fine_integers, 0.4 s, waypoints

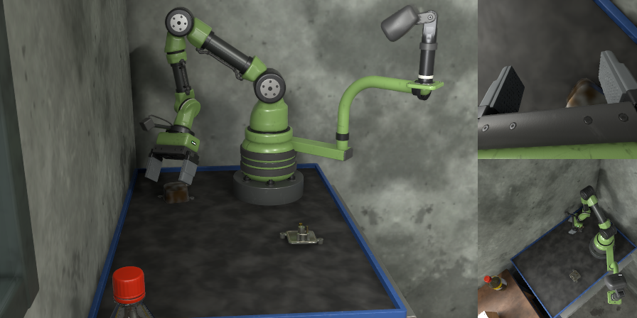R 223 -133 80, 56 13 -82, 6 -99 -12, 94. Camera 1167 791 550, -76 -57 -31, -60 80 -1
22254,-13284,8049,-28780,-338,-8864,9400

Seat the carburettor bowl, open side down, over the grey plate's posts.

19742,-13655,8036,-26088,-7532,-9700,9400
